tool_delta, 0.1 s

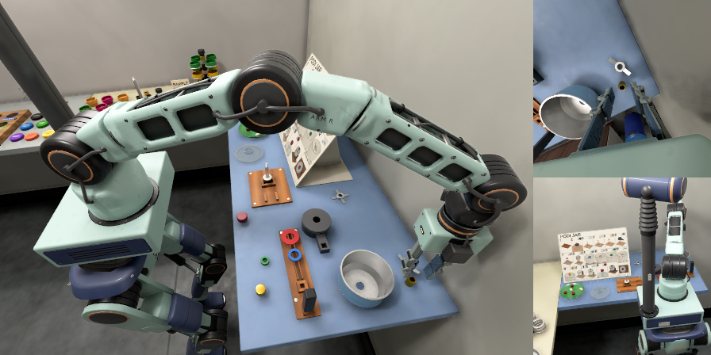R 318 567 259, 0 100 -1, 99 0 -12, 38. Base. Camera 1435, -4 70 71, 100 5 0

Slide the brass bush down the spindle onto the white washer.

R499500502 B500500500
